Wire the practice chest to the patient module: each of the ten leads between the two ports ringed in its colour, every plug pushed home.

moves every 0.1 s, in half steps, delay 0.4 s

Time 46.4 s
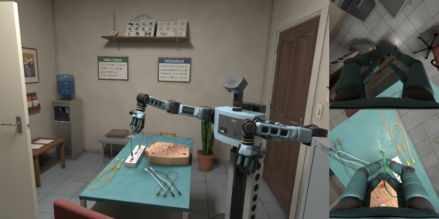C512 R457609587481595477422500562000t518498631i519507633m481504632r481495632e521579650 L608625491506599492419500442023t519519631i519480631m481480631r481519631e681579487

R486584485496498505500
R510586500496498505500
R528584514495498504500e492542576
R545582524495498504500
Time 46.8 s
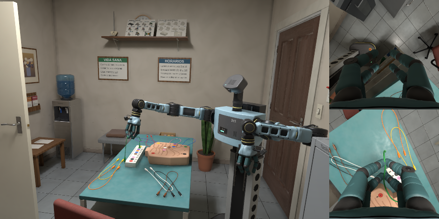C512 R449618581481595475421500561000t518498631i519507633m481504632r481495632e521581639 L608625490506599492419500442023t519519631i519480631m481480631r481519631e681579487

R552580529494498502500
R556578528494498502500
R553576528
R552572526496498501500
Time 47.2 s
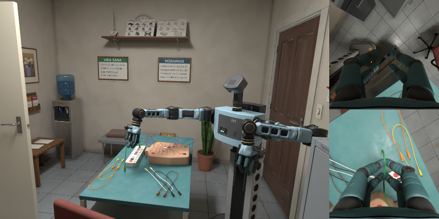C512 R450632580479594473420499561000t518498631i519507633m481504632r481495632e520589644 L608626490506600492419500442023t519519631i519480631m481480631r481519631e681579487

R548566527
R542558523
R536548521
R526536515498500501500
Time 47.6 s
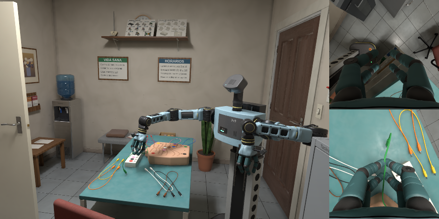C512 R460648586477593470420500560000t518498631i519507633m481504632r481495632e522595659 L608625491506600492419500442023t519519631i519480631m481480631r481519631e681579487

R521526512
R513516508
hold
hold
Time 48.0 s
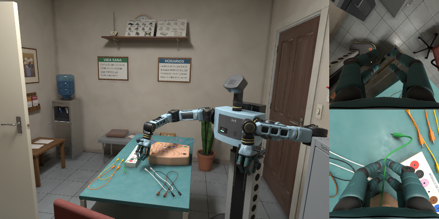C512 R467658589477592469419500559000t518498631i519507633m481504632r481495632e524599668 L608625491506599492419500442023t519519631i519480631m481480631r481519631e681579487

hold
Rt500534472m500453451r500546453
Rt500526480i500460465m500461465r500539466
Rt500504494i500485488m500487488r500514489
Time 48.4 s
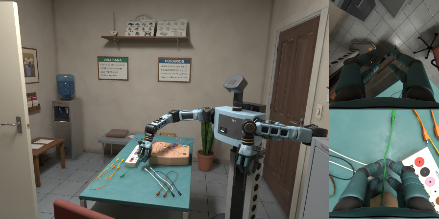C512 R469661590476592468419500559000t518498631i519507633m481504632r481495632e525600670 L608625491506599492419500442023t519519631i519480631m481480631r481519631e681579487

Rt500486499i500509498m500511498r500490498
Rt500483500i500514499m500516499r500485499
Rt500483501i500516500m500516500r500484500
Rt500492501i500510501m500510501r500490501
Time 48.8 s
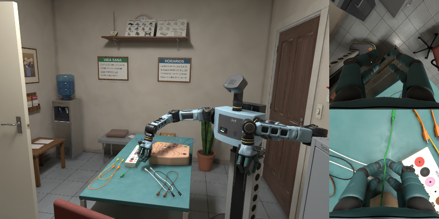C512 R469661590477592468420500559000t518497631i519507632m481504632r481495632e525600670 L608625490506599492419500442023t519519631i519480631m481480631r481519631e681579487

Ri500503501r500496501
Rr500500501
Rt500501500
R501496502
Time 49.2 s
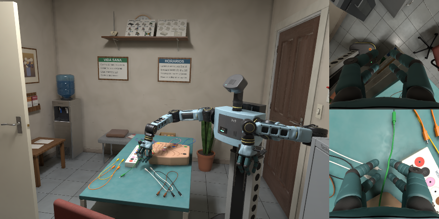C512 R469661590477592468420500559022t518480631i519518630m481518631r481482630e525600670 L608625490506599492419500442023t519519631i519480631m481480631r481519631e681579487

R498484497
R493470490497502502500
R480460473488506511500
R465456456478510521500
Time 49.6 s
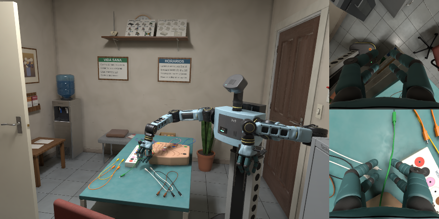C512 R469661590477592468420500559024t518480631i519520631m481520631r481480631e525600670 L608625490506599492419500442023t519519631i519480631m481480631r481519631e681579487

R450466440467516532500e497500490
R441476431458520541500e498510487
R439490428453520545500
R442500429455518541500
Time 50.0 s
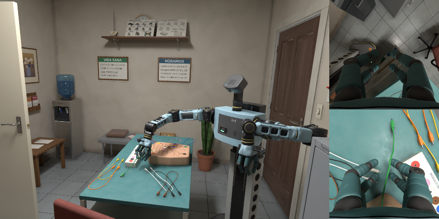C512 R466656587473590465421499561023t518480631i519520631m481520631r481480631e525599670 L608625491506599492419500442023t519519631i519480631m481480631r481519631e681579487

R449512435461514531500
R456520448471510524500
R467524462482504516500
R476524475492502509500
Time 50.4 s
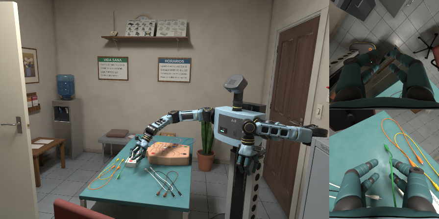C512 R456652577452574453428497569023t518480631i519520631m481520631r481480631e524601667 L608625490506599492419500442023t519519631i519480631m481480631r481519631e681579487

R488514487
hold
hold
hold
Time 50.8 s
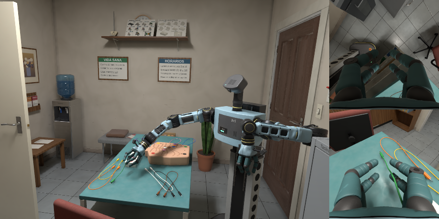C512 R447655566438554444433500574023t518480631i519520631m481520631r481480631e524608659 L608625490506599492419500442023t519519631i519480631m481480631r481519631e681579487

hold
hold
R512502503
R524504505500500497500
